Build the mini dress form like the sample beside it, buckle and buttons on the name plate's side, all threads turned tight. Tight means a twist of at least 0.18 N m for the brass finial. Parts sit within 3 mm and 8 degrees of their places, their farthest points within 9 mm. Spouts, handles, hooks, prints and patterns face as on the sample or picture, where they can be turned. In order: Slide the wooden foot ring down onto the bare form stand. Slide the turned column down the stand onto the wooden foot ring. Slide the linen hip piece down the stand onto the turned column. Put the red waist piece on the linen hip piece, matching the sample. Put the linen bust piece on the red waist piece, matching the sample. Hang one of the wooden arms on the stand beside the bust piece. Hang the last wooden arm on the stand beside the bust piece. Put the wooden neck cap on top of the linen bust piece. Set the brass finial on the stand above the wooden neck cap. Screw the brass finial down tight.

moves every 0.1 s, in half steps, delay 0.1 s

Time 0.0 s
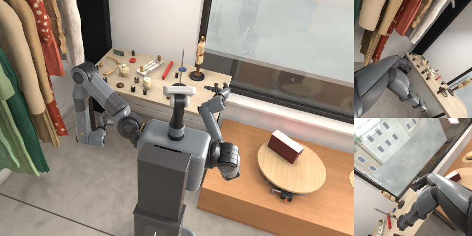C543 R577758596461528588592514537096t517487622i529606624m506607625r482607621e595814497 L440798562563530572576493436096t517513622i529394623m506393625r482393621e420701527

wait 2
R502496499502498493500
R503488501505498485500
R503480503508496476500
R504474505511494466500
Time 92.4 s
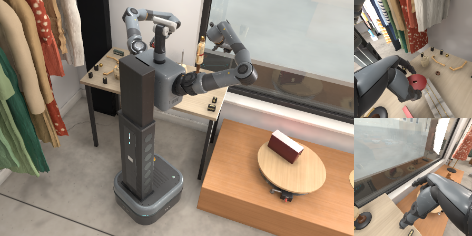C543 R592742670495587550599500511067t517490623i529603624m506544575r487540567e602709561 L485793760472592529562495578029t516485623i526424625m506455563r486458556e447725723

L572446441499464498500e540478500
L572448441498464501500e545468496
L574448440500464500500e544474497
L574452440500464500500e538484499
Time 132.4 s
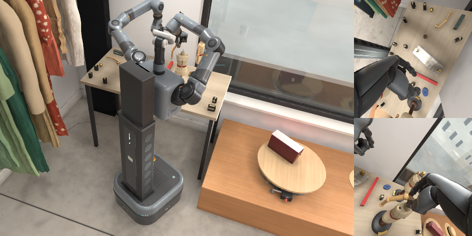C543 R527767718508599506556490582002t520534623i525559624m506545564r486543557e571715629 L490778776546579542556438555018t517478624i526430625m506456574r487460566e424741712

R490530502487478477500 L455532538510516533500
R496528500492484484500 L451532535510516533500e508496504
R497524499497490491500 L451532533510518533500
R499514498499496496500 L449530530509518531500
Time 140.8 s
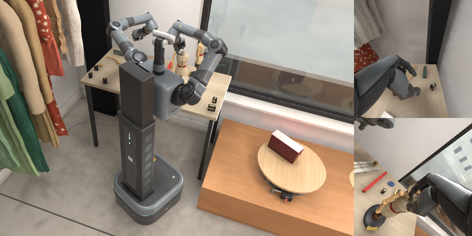C543 R527777713521598507530487595009t517528623i525564626m506544575r487541566e575716627 L447804797494586550599500511018t517478624i526430625m506456574r487460566e422744711

R501510497
hold
R500508496
R500508494
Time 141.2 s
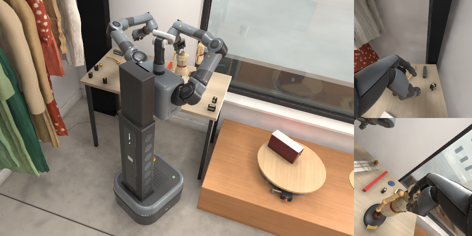C543 R527777713521598506530488595009t517528623i525564625m506544575r487541566e575716627 L447804797494586550599500511018t517478624i526430625m506456574r487460566e422744711

R500508494
R500508494
hold
hold
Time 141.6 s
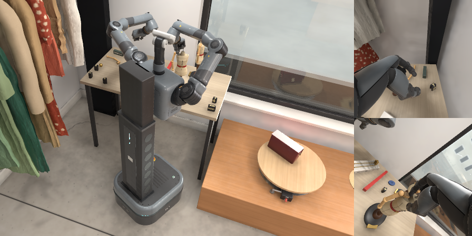C543 R527777713521598506530488595009t517528623i525564625m506544575r487541566e575716627 L447804797494586550599500511018t517478624i526430625m506456574r487460566e422744711

R500508496
hold
Ri500497499
hold
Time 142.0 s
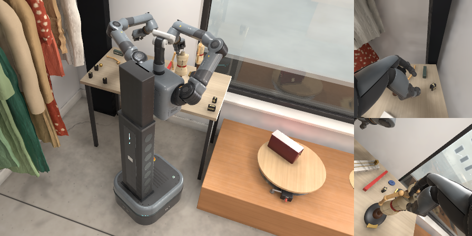C543 R527776712521598506529488595009t517528623i525564625m506544575r487541566e575716626 L447804797494586550599500511018t517478624i526430625m506456574r487460566e422744711

R499510498
R499516498
R500522496
R500524496
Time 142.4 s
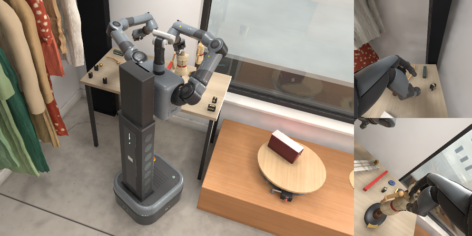C543 R527777712521598506530488595008t517528623i525563624m506544575r487541566e575716627 L447804797494586550599500511018t517478624i526430625m506456574r487460566e422744711

R500526496
R501526497
R500528496
R500532496i500498500
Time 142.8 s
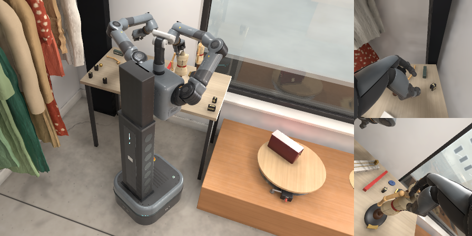C543 R527778712521598507530487595009t517528623i525564624m506544575r487541566e576716627 L447804797494586550599500511018t517478624i526430625m506456574r487460566e422744711

R500534496
R500536496
hold
R501536497
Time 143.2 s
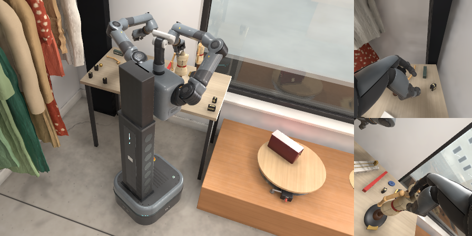C543 R527778712521597508530486594009t517528623i525565624m506544575r487541566e576716627 L447804797494586550599500511018t517478624i526430625m506456574r487460566e422744711

hold
Ri500497501
hold
R501538497
R501538497
R501534497i500498500 Lt500498500i500501500
R501528497 L501502502t501493499i500506499m500500499r500500499
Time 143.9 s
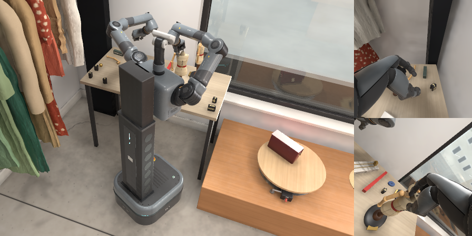C543 R527778712521597509530485594009t517528623i525564625m506544575r487541566e576716626 L447803797494586550599500511018t517478624i526430625m506456574r487460566e422744711

R502520499 Lt500498500i500501500m500500501r500501500
R501514497 L501498502t501494499i500505499m500500499r500500499
R499500498 L494502502499502503500t500502501i500499501m500500501r500500501
R495482498 L482508503498506505500
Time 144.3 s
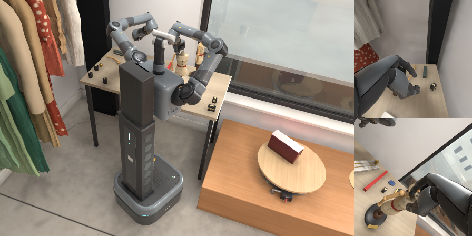C543 R527778712521598507530487595009t517528623i525565626m506544575r487541566e576716626 L447803797494586550599500511010t517472623i525435624m506456574r487460566e421744711

R491460499500496504500i500498499 L469514503495514508500
R489442498507486514500i500501499 L463518503490524514500t500501500i500499500
R496436501514480520500i500502500 L465522503487528518500
R510438505515476524500 L469524503487530518500
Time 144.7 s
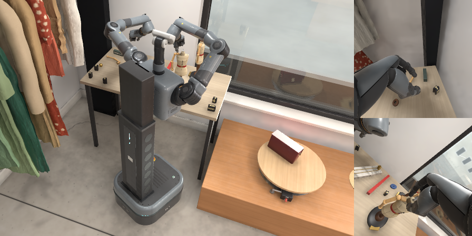C543 R525769712514599510524487596008t517528623i525563624m506544575r487541566e578716624 L440807798493589546600509497014t517475624i525432625m506456575r487460567e418744709

R524444512516474526500 L470524505488530519500
R533450520516476526500 L468526506488528519500
R536452521514476525500 L468528506489528517500
R538452522515476524500 L467526504489530517500
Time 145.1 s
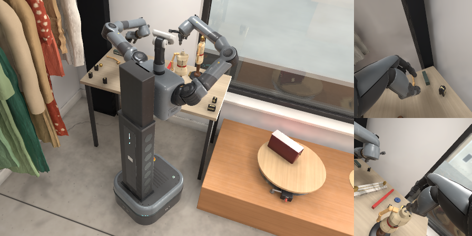C543 R530756715492597522510478597009t517528623i525564625m506544575r487541566e591721616 L433812798489592538594522475014t517475624i525432625m506456575r487460567e415745706

R538454522515476524500 L467526504488530519500
R536456521515478524500 L467526504488528519500
R530462517511482519500 L467526504487528518500
R520470514509488512500 L467526504487530518500
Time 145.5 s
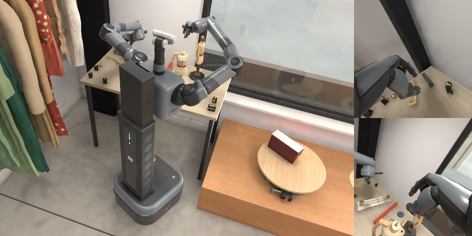C543 R537746720471591530498468595009t517528623i525564625m506544575r487541566e600733613 L426818799484593532582531452014t517475624i525432625m506456575r487460567e412745703

R509480507505494507500 L467528504489530517500
L467528504489530517500
L467526504488528519500
L470526505488528519500
